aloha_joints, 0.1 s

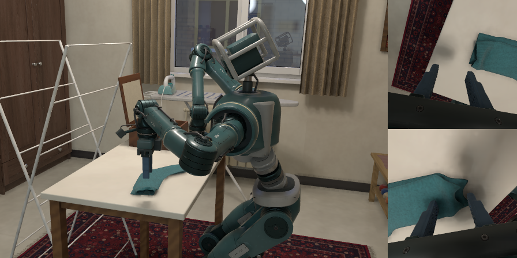R joints 135 6 -123 138 -74 40 -23, 235 -34 28, 4 4 -100, -70 -71 -6, 50. L joints 73 88 -56 133 101 -103 58, 296 343 106, -1 0 -100, 21 -98 0, 47. Torso joints 271. Base. Camera -142 1445 550, 24 -94 -24, -97 -26 3
[1.275, 1.534, -0.980, 2.313, 1.770, -1.799, 1.012, 0.42, 2.363, 0.097, -2.153, 2.405, -1.292, 0.705, -0.403, 0.46, 0.271, 0.000, 0.000, 0.000]

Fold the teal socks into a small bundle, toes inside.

[1.264, 1.615, -0.983, 2.276, 1.770, -1.781, 0.886, 0.42, 2.353, 0.044, -2.215, 2.404, -1.378, 0.631, -0.338, 0.34, 0.272, 0.000, 0.000, 0.000]
